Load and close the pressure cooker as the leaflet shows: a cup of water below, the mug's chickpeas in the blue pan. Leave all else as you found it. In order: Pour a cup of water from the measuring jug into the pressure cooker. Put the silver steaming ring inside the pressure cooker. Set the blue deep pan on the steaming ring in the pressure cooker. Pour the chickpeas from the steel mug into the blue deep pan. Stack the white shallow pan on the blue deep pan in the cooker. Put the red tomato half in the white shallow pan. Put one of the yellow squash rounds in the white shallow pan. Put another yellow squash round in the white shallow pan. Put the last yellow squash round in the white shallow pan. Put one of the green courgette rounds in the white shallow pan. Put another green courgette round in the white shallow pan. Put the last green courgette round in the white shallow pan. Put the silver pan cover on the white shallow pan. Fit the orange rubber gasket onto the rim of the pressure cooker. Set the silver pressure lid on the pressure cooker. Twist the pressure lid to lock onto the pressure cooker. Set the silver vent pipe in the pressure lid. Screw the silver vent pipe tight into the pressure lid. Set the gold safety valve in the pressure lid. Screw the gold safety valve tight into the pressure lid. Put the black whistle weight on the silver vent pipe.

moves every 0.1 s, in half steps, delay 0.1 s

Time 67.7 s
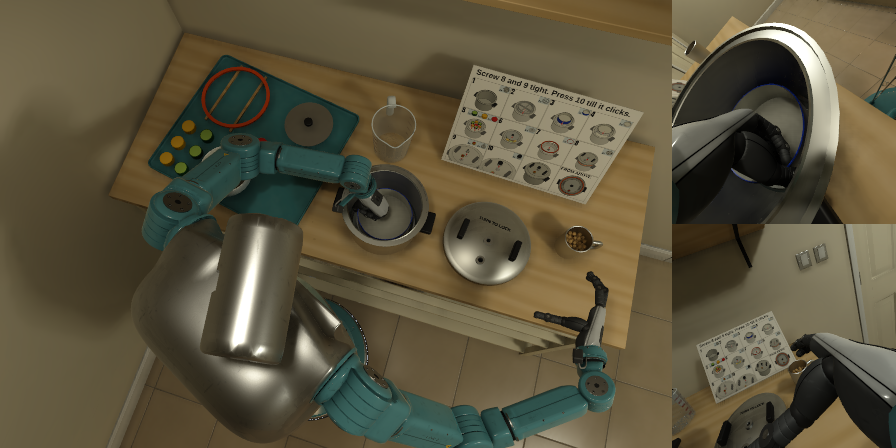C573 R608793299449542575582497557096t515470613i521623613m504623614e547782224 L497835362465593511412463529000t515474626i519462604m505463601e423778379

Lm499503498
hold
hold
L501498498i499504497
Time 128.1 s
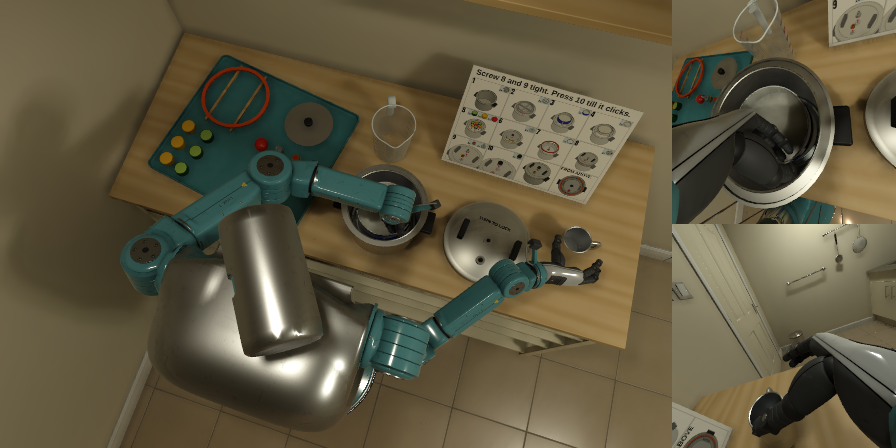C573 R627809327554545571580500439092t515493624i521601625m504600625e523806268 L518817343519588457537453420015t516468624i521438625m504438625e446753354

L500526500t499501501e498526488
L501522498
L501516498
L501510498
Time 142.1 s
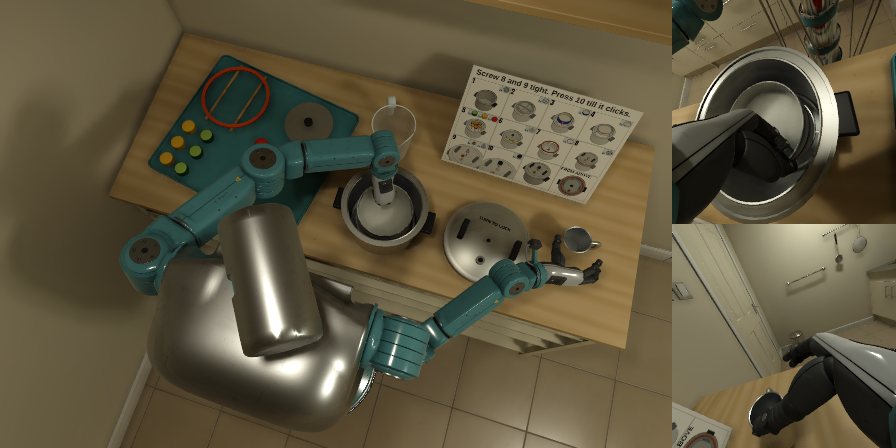C573 R627809327554545571580500439092t515493624i521601625m504600625e523806268 L505822375486589544472454584003t515462624i521445625m504443625e443752358

Li500506498
hold
hold
hold
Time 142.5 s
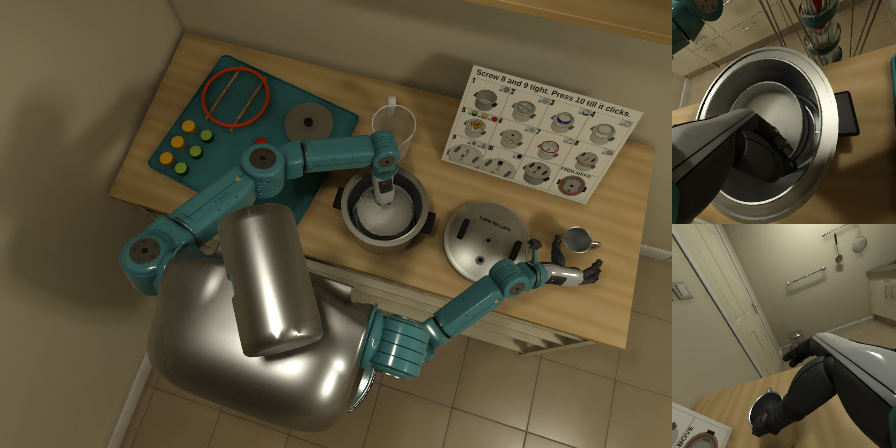C573 R627809327554545571580500439092t515493624i521601625m504600625e523806268 L505822375486589544472454584003t515461624i521445625m504443625e443752358

hold
L500502500
hold
hold
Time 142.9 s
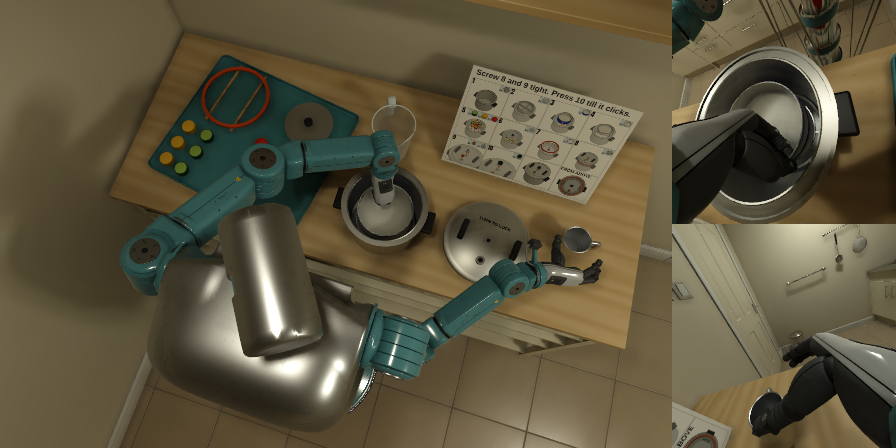C573 R627809327554545571580500439092t515493624i521601625m504600625e523806268 L505822375486589544472454584003t515461624i521445625m504443625e443752358

hold
Lt500495499i500503499m500501500
L501502503t500499500i500501500m500501500
Lt500501500i500499500m500499500
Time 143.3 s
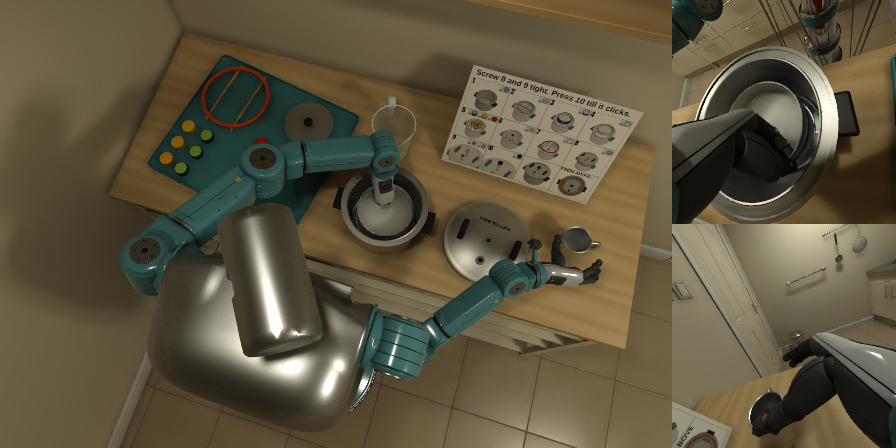C573 R627809327554545571580500439092t515493624i521601625m504600625e523806268 L505822375486589544472454584004t515462624i521444625m504443625e443752358

L500500500t500501500i500498500m500498500
L500490500t500502500i500497500m500497500
L500478500t500502500i500497500m500496500
L501462498t500503500i500497500e494474515
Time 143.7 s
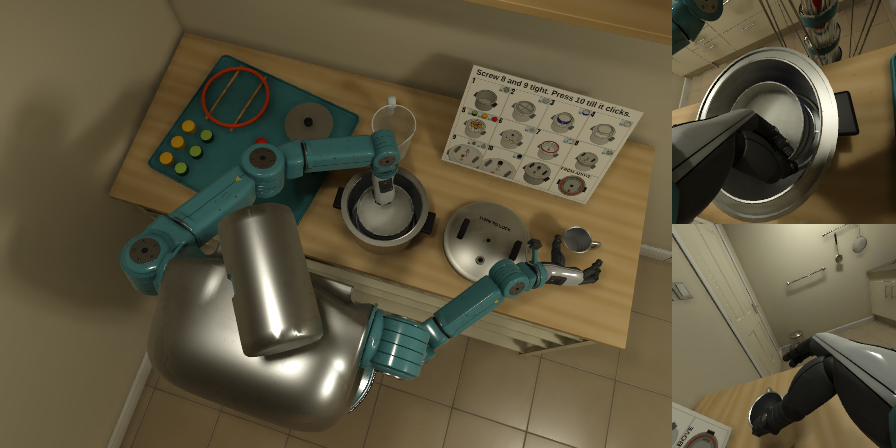C573 R627809327554545571580500439092t515493624i521601625m504600625e523806268 L505821375486588545472453584008t515464624i521442625m504441625e443752358

L502450496i500497500
L503430493500498500500t500502500
L504420486498494499500t500502500i500498500
L501440487498482499500
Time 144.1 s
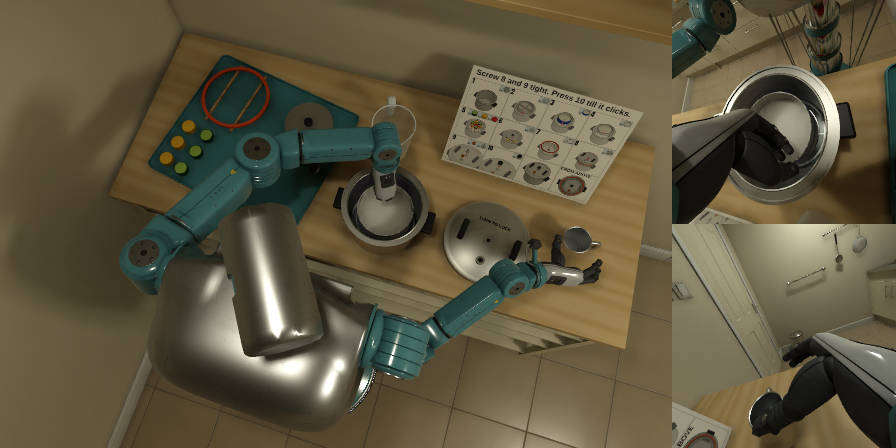C573 R627809327554545571580500439092t515493624i521601625m504600625e523806268 L506807374486589544471454583014t515467624i521439625m504438625e440744362

L501468492497470497500
L499486497496462494500
L499490497496462494500
L500492496496464494500
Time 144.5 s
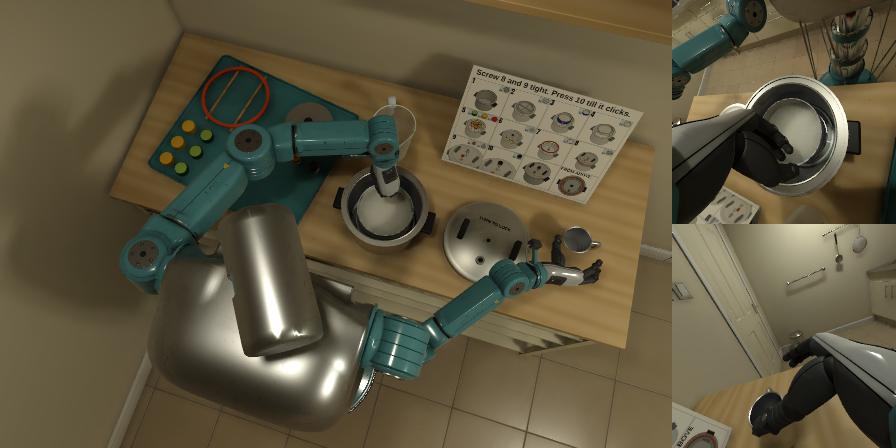C573 R627809327554545571580500439092t515493624i521601625m504600625e523806268 L506802372479590539452456576015t515468624i521438625m504438625e438742364

L500492496496464494500e482494512
L499492497496462494500e479492513
L497492497496462494500
L498494495496464494500
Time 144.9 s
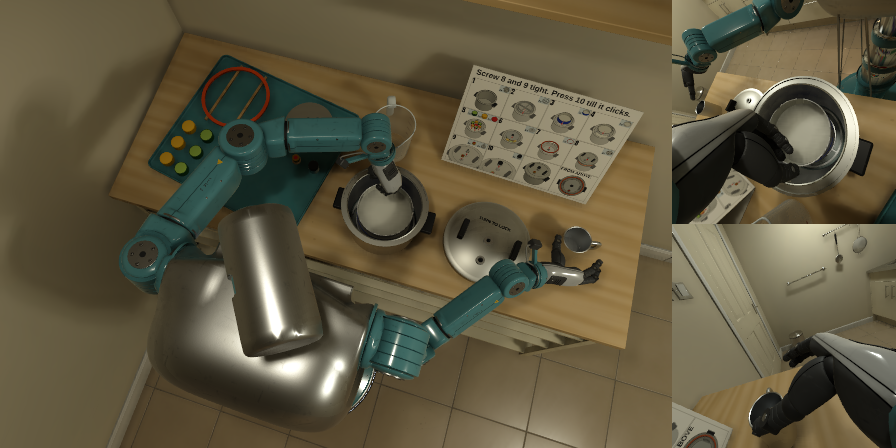C573 R627809327554545571580500439092t515493624i521601625m504600625e523806268 L505800371473592529429461559015t515468624i521438625m504438625e433741367

L500492496496464494500
L497492497495462496500
L497492497496462494500
L497492497498464495500
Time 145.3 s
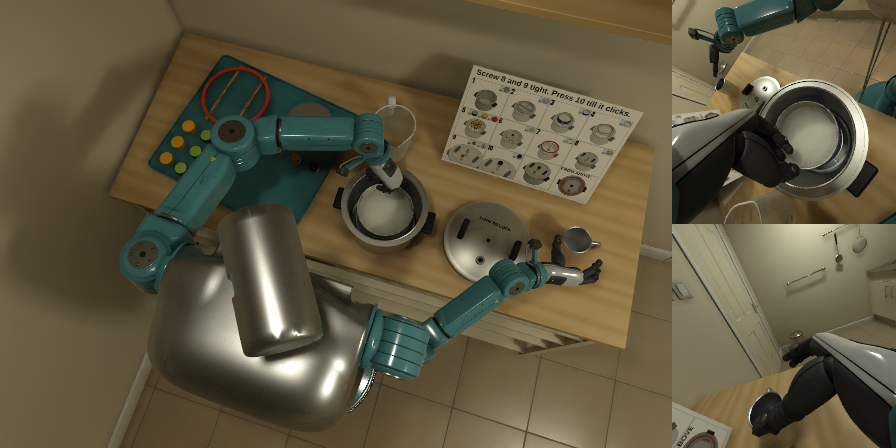C573 R627809327554545571580500439092t515493624i521601625m504600625e523806268 L505799370470594519416465541015t515468624i521438625m504438625e430741369

L497492497496464494500
L499490497496462494500
L497492497496462494500e485492509
L497492497496464494500e485488509
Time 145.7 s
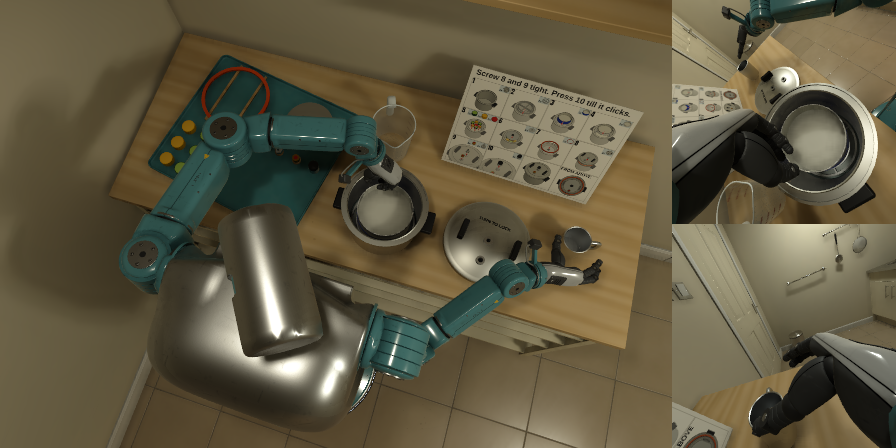C573 R627809327554545571580500439092t515493624i521601625m504600625e523806268 L504797368471595508406470515015t515468624i521438625m504438625e424741371

L497492497496464494500
L497492497497468497500
L497494497497474497500
L499496497499480497500
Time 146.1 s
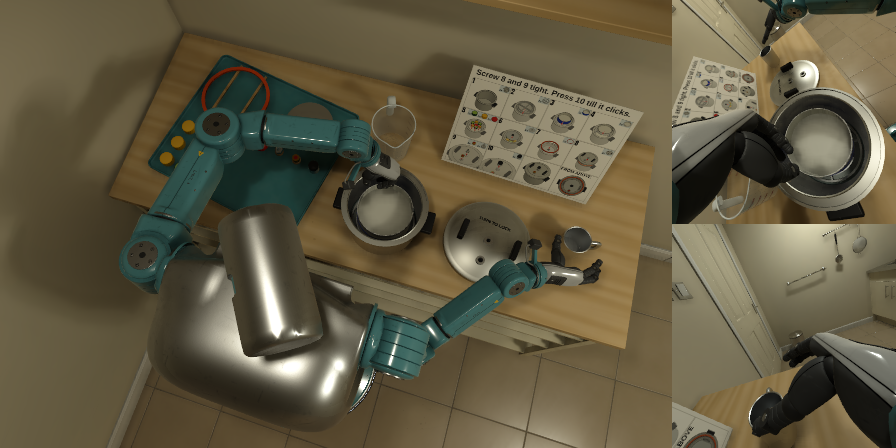C573 R627809327554545571580500439092t515493624i521601625m504600625e523806268 L504795368473596500404473495015t515468624i521438625m504438625e422739373

L498498499499486497500
hold
hold
hold
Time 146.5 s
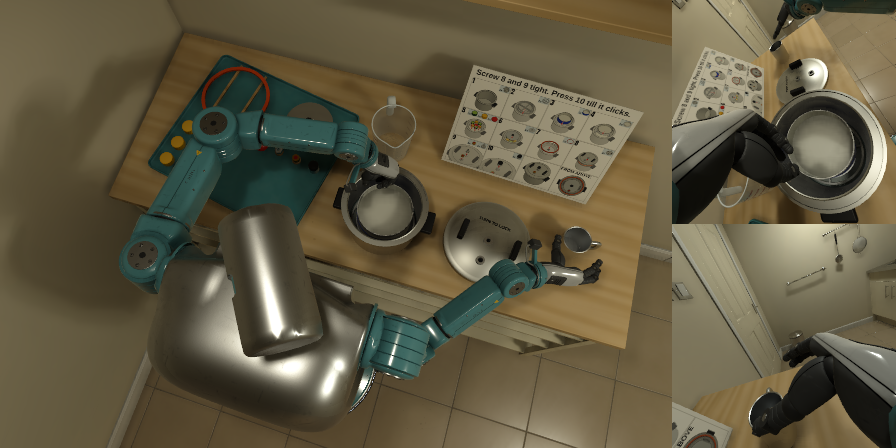C573 R627809327554545571580500439092t515493624i521601625m504600625e523806268 L503795367474597497404474487015t515468624i521438625m504438625e420739373

hold
hold
Lt500502501i500498501
Lt500511502i499487503m501506496
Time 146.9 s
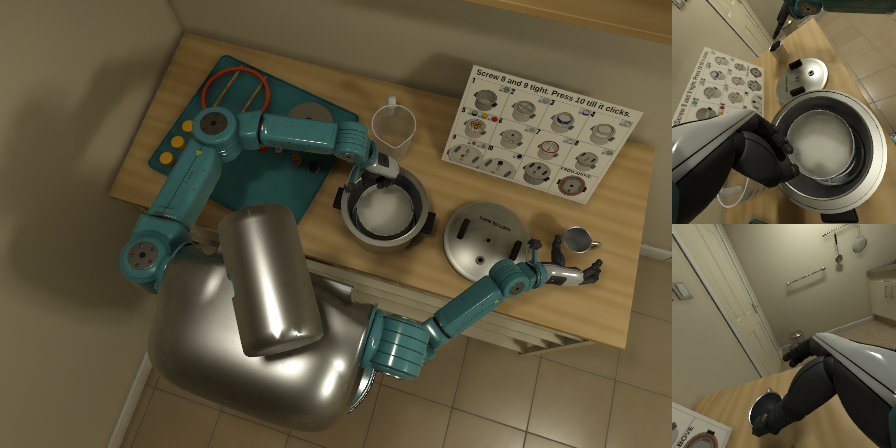C573 R627809327554545571580500439092t515493624i521601625m504600625e523806268 L503795367474597497404474487015t515468624i521438625m504438625e420739373

Lt500526502i497472502m502518477
Lt500536499i495463498m502519459
Lt501534497i495470496m502510462
Li497483496m501500474
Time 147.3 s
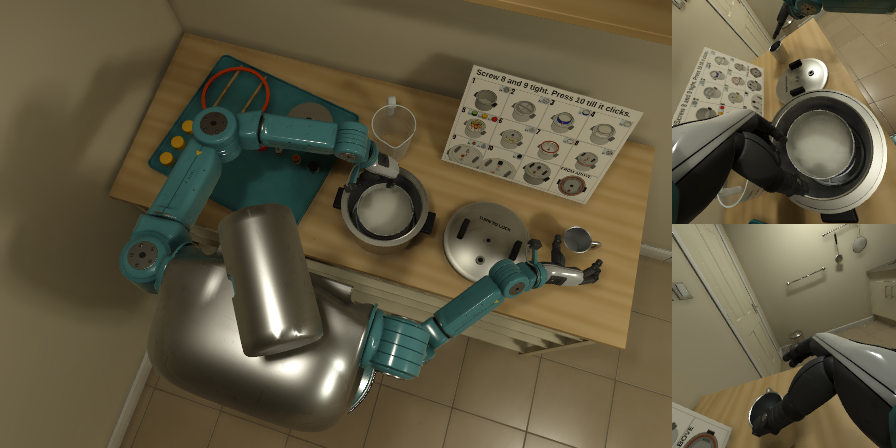C573 R627809327554545571580500439092t515493624i521601625m504600625e523806268 L503795367474597497404474487051t514497626i517405627m506458593e420739373

Lm500499488
Lm500500494
hold
hold
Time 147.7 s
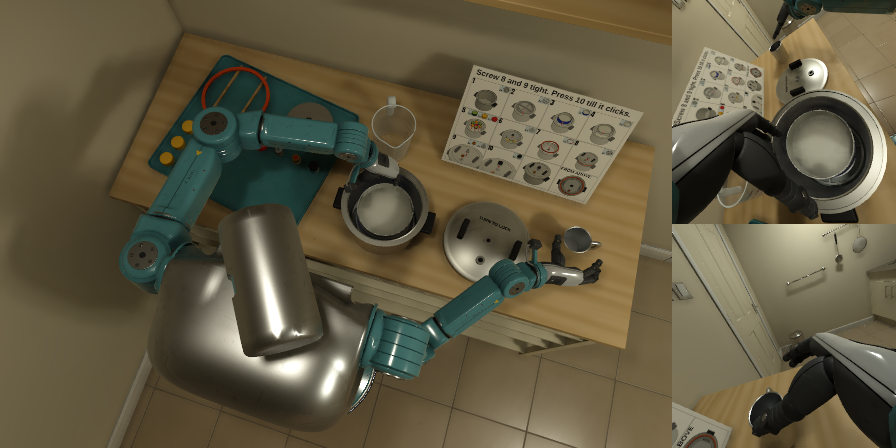C573 R627809327554545571580500439092t515493624i521601625m504600625e523806268 L503795367474597497404474487072t515512623i515395624m506457575e420739373

hold
hold
hold
hold
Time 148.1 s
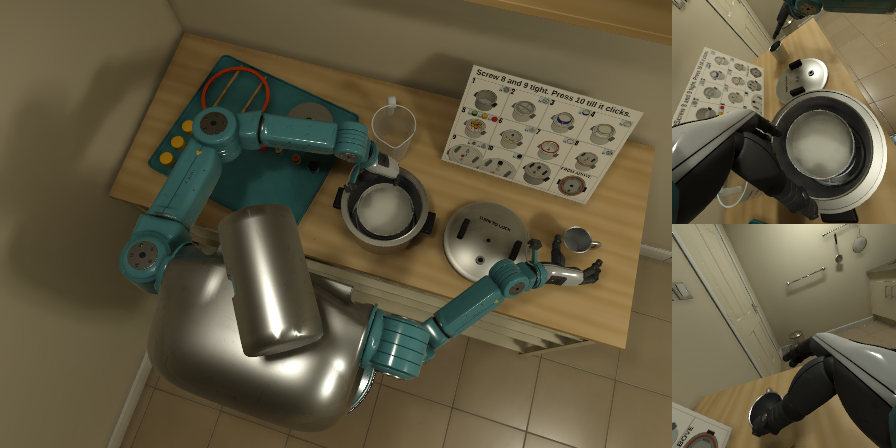C573 R627809327554545571580500439092t515493624i521601625m504600625e523806268 L503795367474597497404474487072t515512623i515395624m506457575e420739373

hold
hold
hold
hold
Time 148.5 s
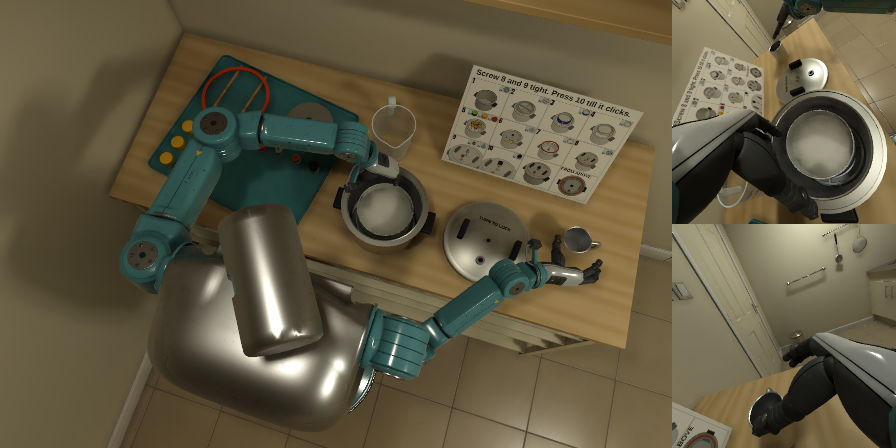C573 R627809327554545571580500439092t515493624i521601625m504600625e523806268 L503795367474597497404474487072t515512623i515395624m506457575e420739373

L491502507500496500500t500491502i500509502
L479504515501492498500t500486502i500514502
L456510527503484497500t500485501i500516501
L439516538503476497500t500489500i500512500
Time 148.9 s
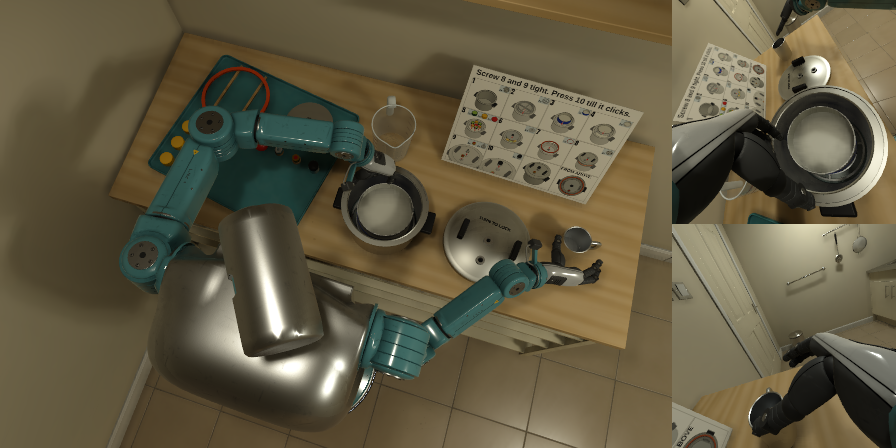C573 R627809327554545571580500439092t515493624i521601625m504600625e523806268 L500796369475597496405475483056t516502625i516406626m506457575e418740374

L421520550504470495500t500491500i500510500
L412520556505466493500t500491500i500504500
L406518559505464493500t500496500i500504500e401504504
L406516559505464493500t500497500i500503500e406500498
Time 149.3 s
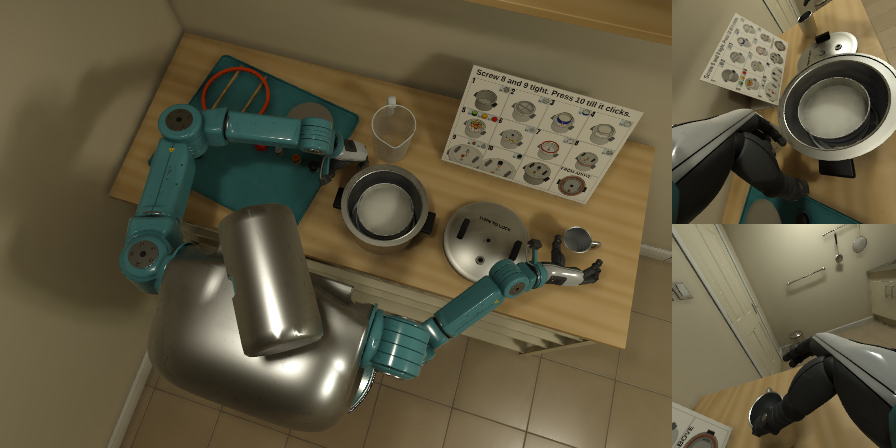C573 R627809327554545571580500439092t515493624i521601625m504600625e523806268 L484800380480598494410480461039t516490625i516416626m506457575e401742376

L406512561507464494500t500502500i499500500
L406512561507464494500t500494499i500506499m500500499
L406510561505464493500t499500500i500501500
L406514559505464493500t500496500i501505500
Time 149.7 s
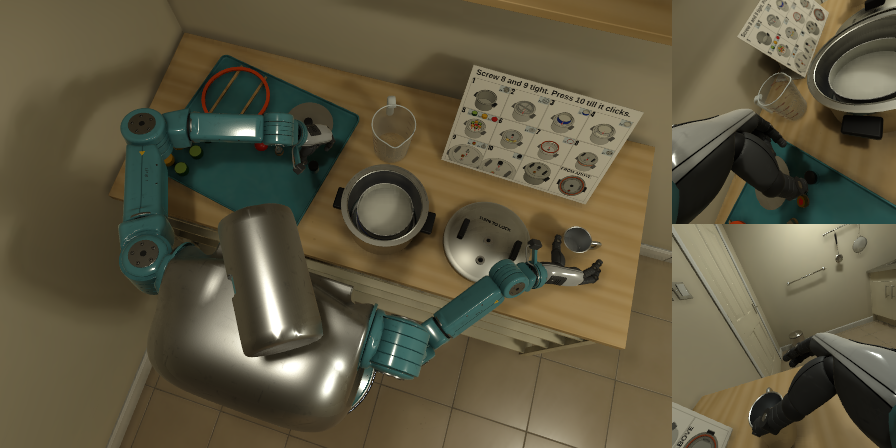C573 R627809327554545571580500439092t515493624i521601625m504600625e523806268 L461803394488599494425487436034t516487624i515421625m506457574e376743374

L409522558507466494500t499500500i500498500
L411534554507466494500t500499500m500500501e438508472
L412544555504466495500
L415552554504468495500
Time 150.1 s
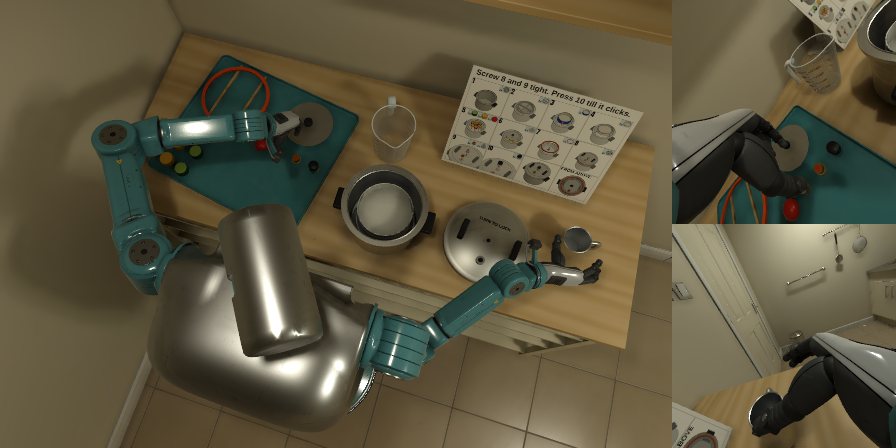C573 R627809327554545571580500439092t515493624i521601625m504600625e523806268 L445808405493600496441493420034t515487625i515420625m506457574e365745369

L418558551504470495500
L424558548507470494500
L432556543506472496500
L442550536504478495500
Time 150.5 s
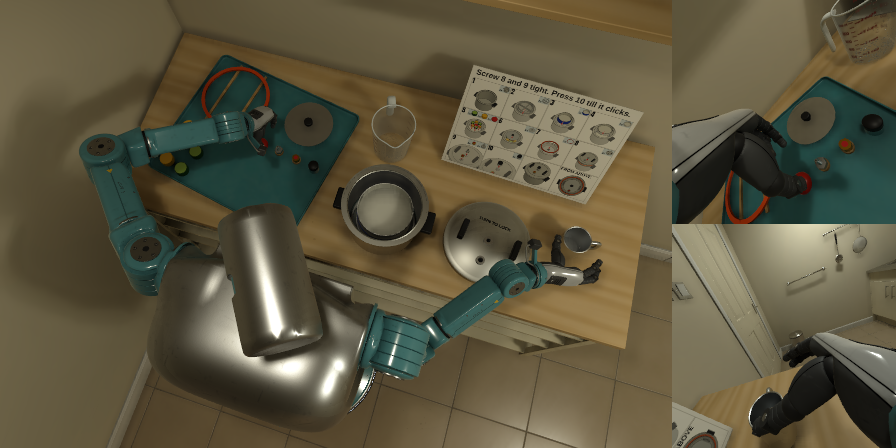C573 R627809327554545571580500439092t515493624i521601625m504600625e523806268 L428820415498600498460497409034t515487625i515419625m506457575e357749363

L457536525503484497500
L474522515503490499500
L489510506
hold
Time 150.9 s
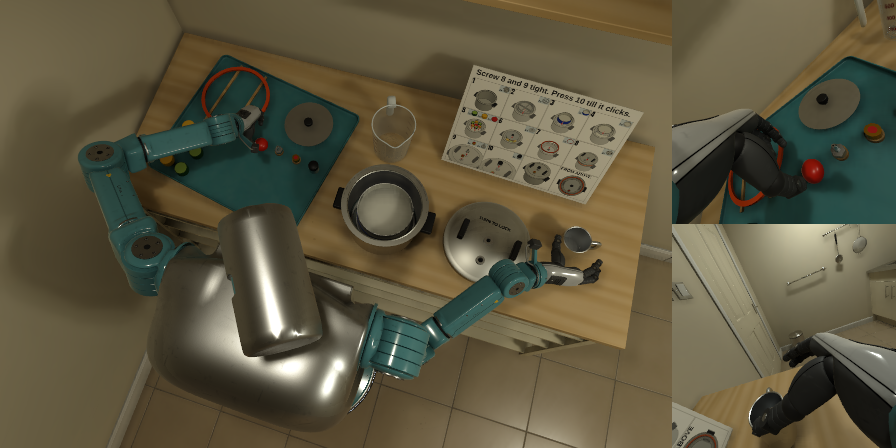C573 R627809327554545571580500439092t515493624i521601625m504600625e523806268 L420827420500600500469500405034t515487625i515419625m506457575e355752361

L499500502
hold
hold
hold
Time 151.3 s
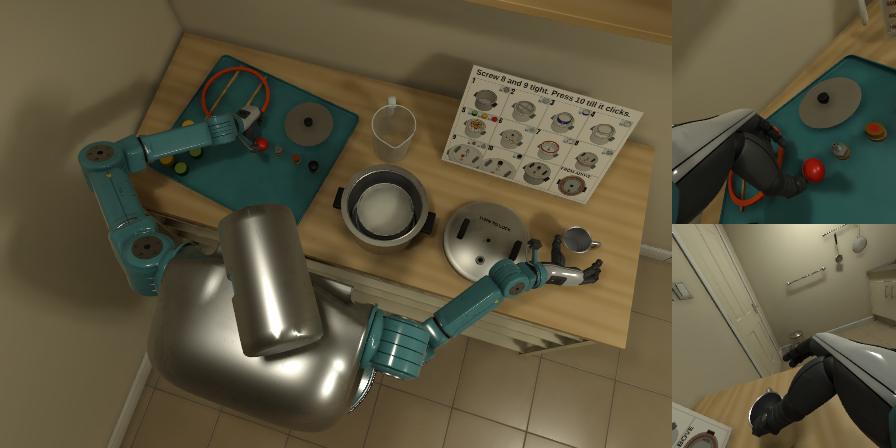C573 R627809327554545571580500439092t515493624i521601625m504600625e523806268 L420827420500600500469500405034t515487625i515419625m506457575e355753361

L502508501e503498503
L502520501e507502505
L502536501
L502550501
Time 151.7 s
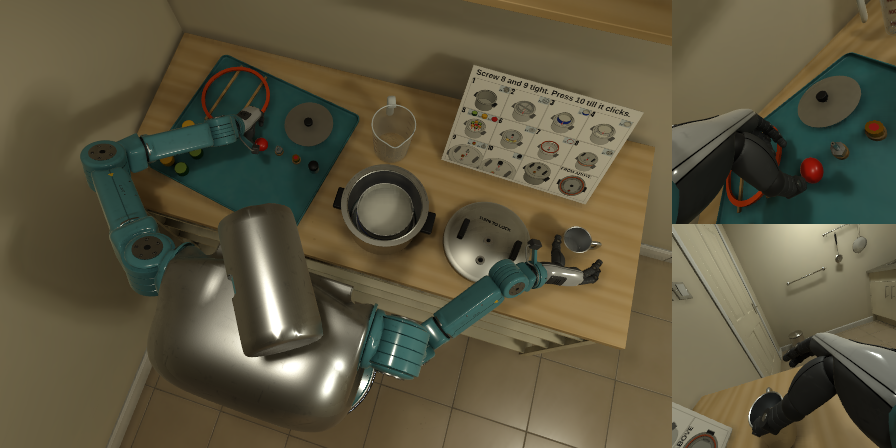C573 R627809327554545571580500439092t515493624i521601625m504600625e523806268 L420830421500600500469500405034t515487625i515419625m506457575e355753361

L500556500
L500552500501498498500
L500540500
L500526500
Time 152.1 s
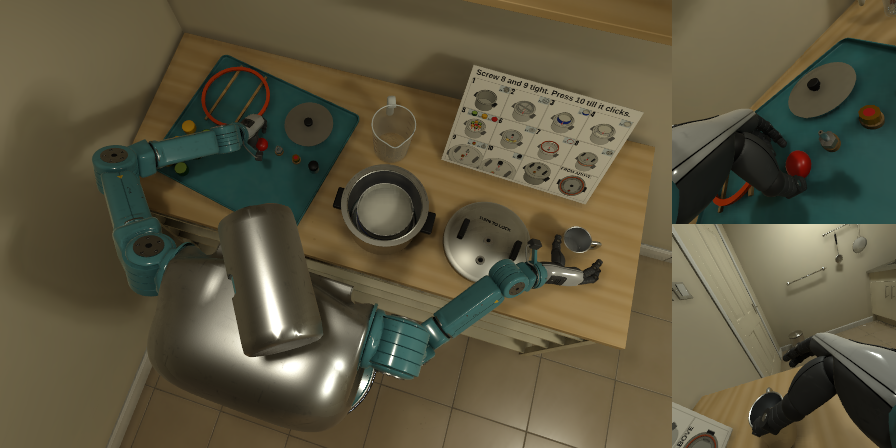C573 R627809327554545571580500439092t515493624i521601625m504600625e523806268 L421842421500600500470500405034t515487625i515419625m506457575e359759361

L500512500
L500504500
hold
hold
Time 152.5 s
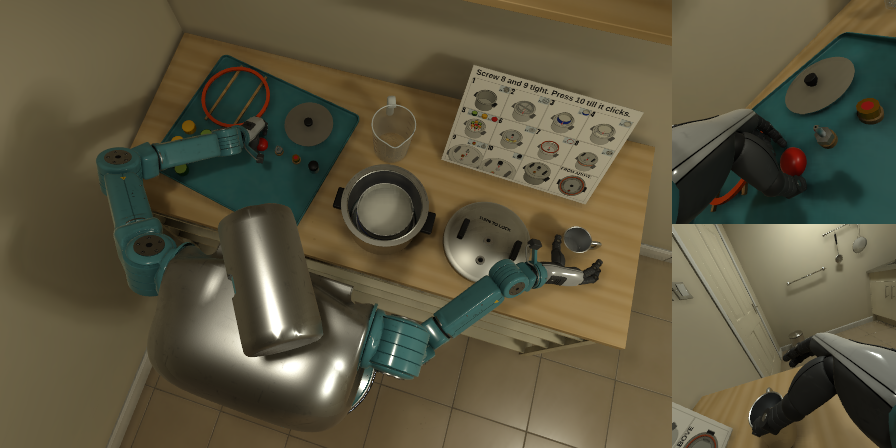C573 R627809327554545571580500439092t515493624i521601625m504600625e523806268 L420843421500600500470500405034t515487625i515419625m506457575e360760361

Lt500497500i500503500
Lt500495500i500505500
Li500505500
Lt500496500i500505500
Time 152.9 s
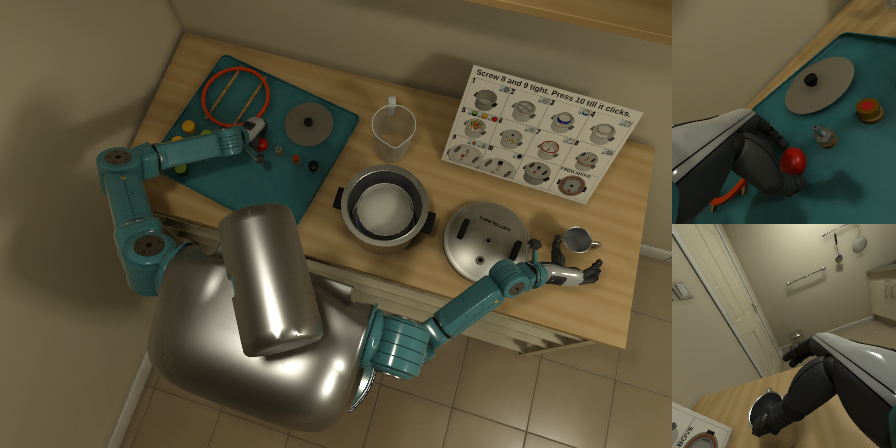C573 R627809327554545571580500439092t515493624i521601625m504600625e523806268 L421843421500600500470500405030t515484625i515423625m506457575e360760361

Lt500496500i500504500
Lt500496500i500504500
Lt500496500i500504500
Lt500495500i500504500
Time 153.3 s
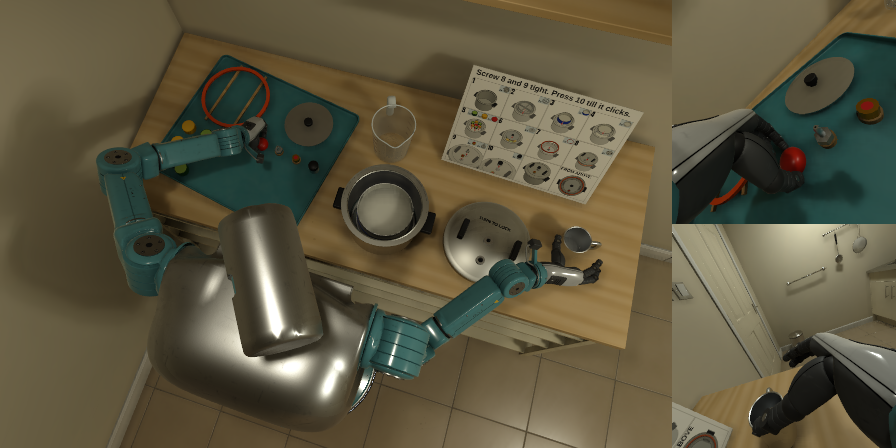C573 R627809327554545571580500439092t515493624i521601625m504600625e523806268 L421843421500600500470500405022t515479625i515428625m506457575e360760361

Lt500495500i500504500
Lt500497499i500502499m500500499
Lt500494499i500506499m500500497
hold
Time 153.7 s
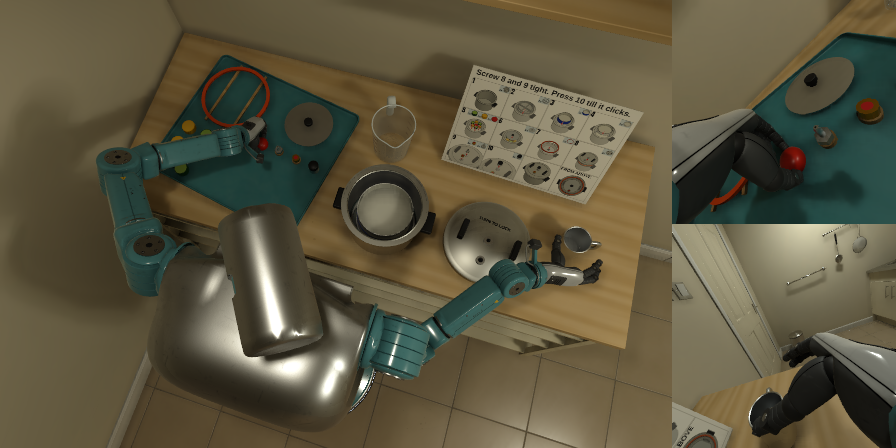C573 R627809327554545571580500439092t515493624i521601625m504600625e523806268 L421843421500600500470500405020t515478625i515429625m506457574e360760361

Lt500494499i500507499m500500497
Lt500493499i501507499m500500497
Lm500500497
Lm500500497
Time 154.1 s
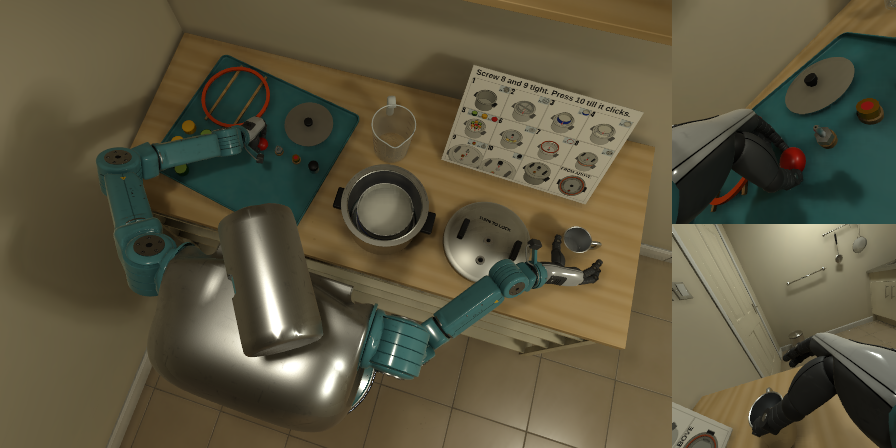C573 R627809327554545571580500439092t515493624i521601625m504600625e523806268 L420843421500600500470500405019t515477625i515430625m506456570e360760361

Lm500500497
hold
Lm500500497
hold
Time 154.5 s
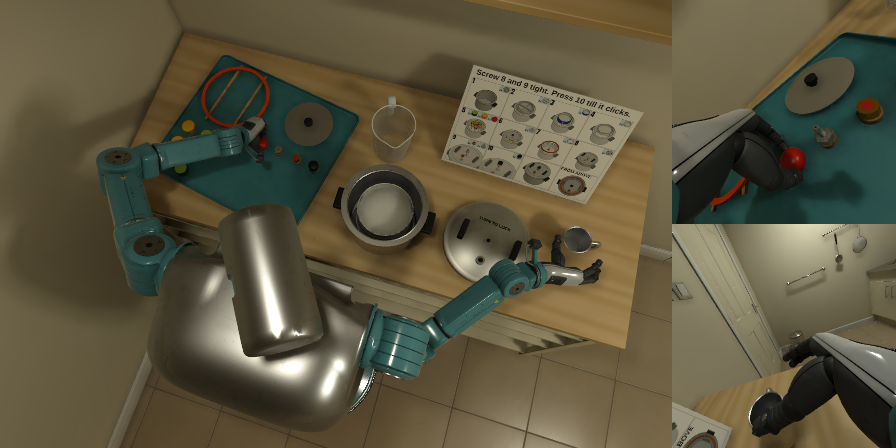C573 R627809327554545571580500439092t515493624i521601625m504600625e523806268 L420843421500600500470500405019t515477625i515430625m506456567e360760361

hold
hold
hold
hold
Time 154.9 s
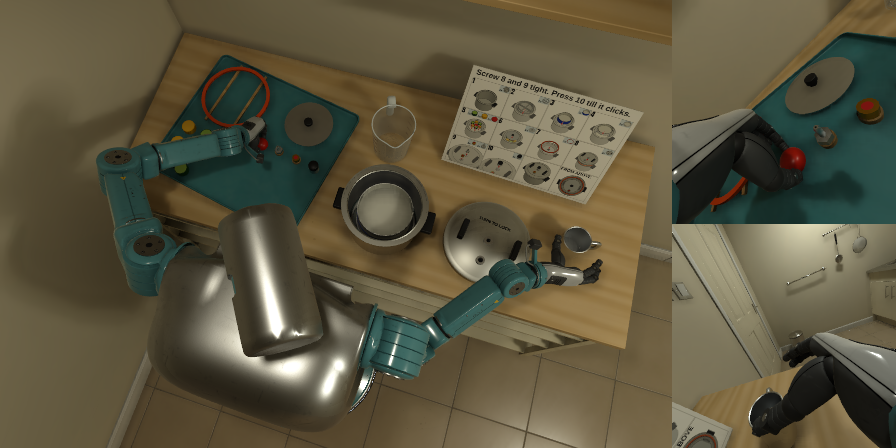C573 R627809327554545571580500439092t515493624i521601625m504600625e523806268 L421843421500600500470500405019t515477625i515430625m506456565e360760361

L500498500
L500488500
L500472500
L500448500
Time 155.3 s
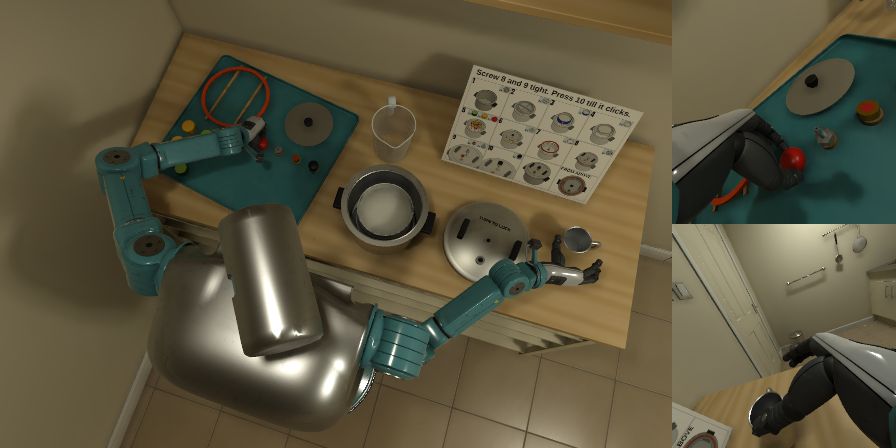C573 R627809327554545571580500439092t515493624i521601625m504600625e523806268 L421841421500600500470500405019t515477625i515430625m506456565e359759361

L503424499500502500500e479458504
L515406491500504500500
L531402478499508502500
L552414463499514502500
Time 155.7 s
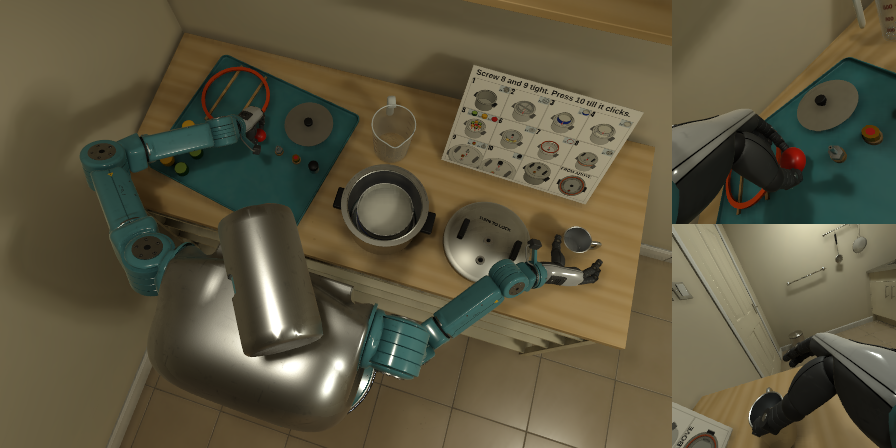C573 R627809327554545571580500439092t515493624i521601625m504600625e523806268 L423825419500600500468500405019t515477625i515430625m506456565e355752361

L571430454500518500500
L583442446498520499500
L585450442498520499500e535484525
L587458441500522500500
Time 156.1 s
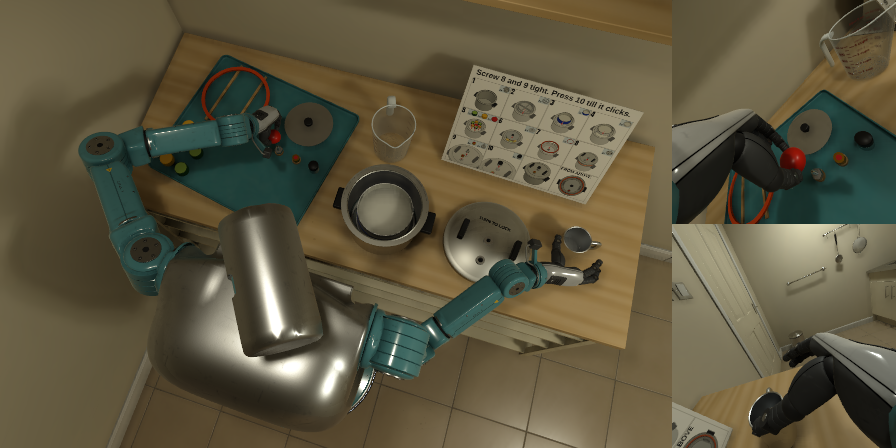C573 R627809327554545571580500439092t515493624i521601625m504600625e523806268 L438810409500600500456500410019t515477625i515430625m506456565e357748364

L590464440500522500500
L592472439500524500500
L593480437498524499500
L594488435498524499500e570502525
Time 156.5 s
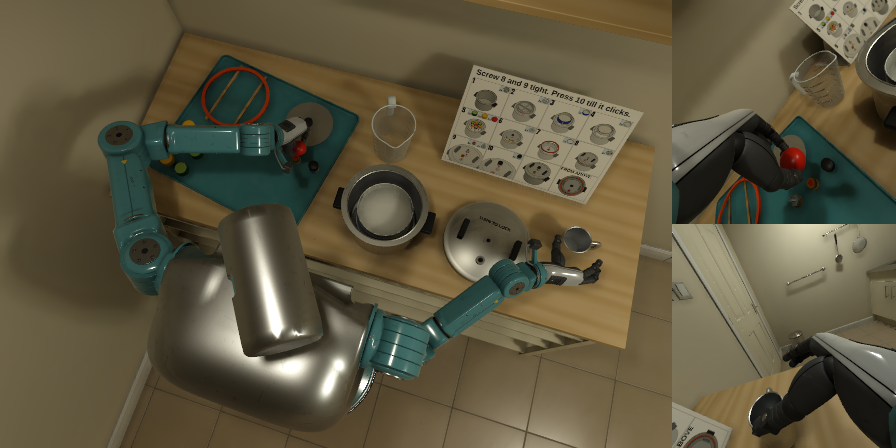C573 R627809327554545571580500439092t515493624i521601625m504600625e523806268 L457803396500600500442500419019t515477625i515430625m506456565e367747370

L594494435500524500500e578504521
L593496437500524500500e582506517
L593496437500522500500e583508513
L595494438501522498500e588506508
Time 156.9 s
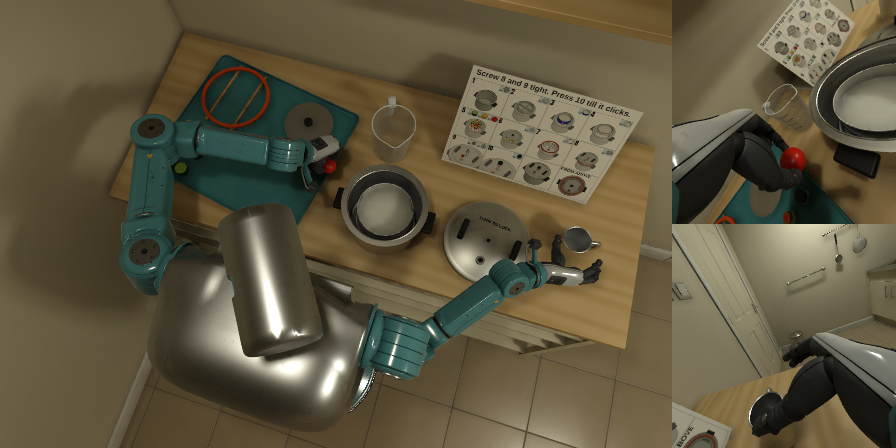C573 R627809327554545571579500439092t515493624i521601625m504600625e523806268 L479802381500600500427500431019t515477625i515430625m506456565e388748375

L596492436501524498500e590502503
L593490437500524500500
L591490438498524499500
L585490442498522499500
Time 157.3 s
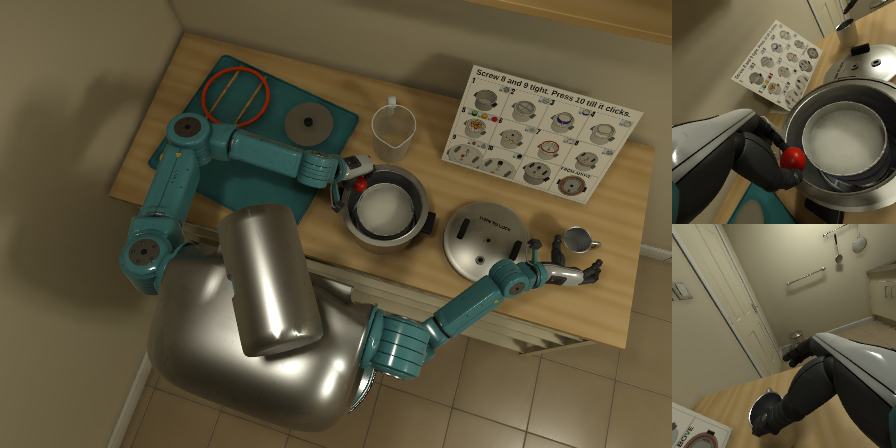C573 R627809327554545571579500439092t515493624i521601625m504600625e523806268 L496800369500600500418500443019t515477625i515430625m506456565e403749375

L573492450501518498500
L551494465501512498500
L531496478500508500500t501493499m500499499
L515498491
